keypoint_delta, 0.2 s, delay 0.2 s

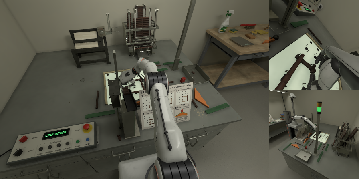R -75 825 794, -4 98 20, -98 0 -20, 26, tips 23 33 154, 23 100 156, 9 62 105, -14 57 94, -30 56 84. Base. Head -12 47. Camera 1641, 0 73 68, 100 0 0

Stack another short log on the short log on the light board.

R517426478503500501496501493t500501500i500499500m500500500r500500500l500500500 B500500500 E501500
